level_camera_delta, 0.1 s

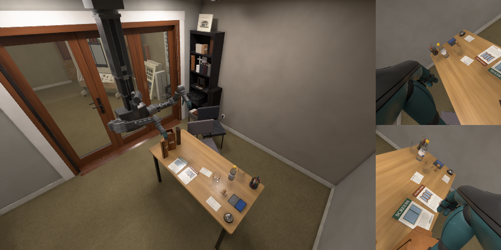R -258 1121 1224, 0 100 0, 73 0 -68, 78, tips 15 1 125, 21 93 126, 4 94 125, -12 94 122. L -18 929 1550, 0 100 0, -68 0 73, 96, tips 15 12 123, 21 -106 124, 4 -106 125, -13 -107 122. Base. Camera 1465, 0 62 79, 100 -1 0

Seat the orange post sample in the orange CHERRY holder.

R499505501500496500501t500500500i500500500m500500500r500500500
